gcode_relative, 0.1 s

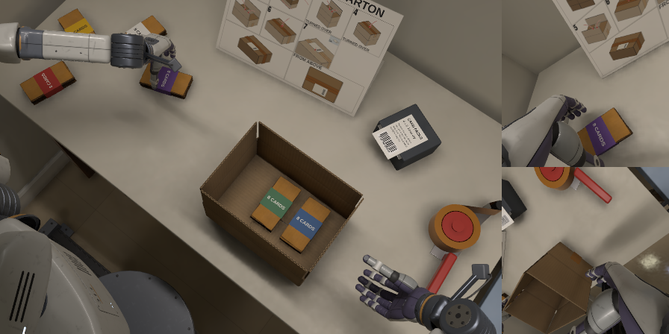R 555 -327 247, -21 96 -21, 5 -20 -98, 96, tips 15 -12 123, 21 105 125, 4 106 126, -13 107 122, -28 104 102. L 558 375 75, -9 -6 -99, -86 -50 11, 86, tips 15 4 125, 21 -98 126, 4 -98 125, -13 -98 122, -28 -98 106. Base. Camera 273 -303 1317, 22 25 -94, 76 -65 0

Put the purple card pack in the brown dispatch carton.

T2 G91 G1 X0.1 Y0.0 Z-13.0 A0.0 B0.0 C0.0 S86.3
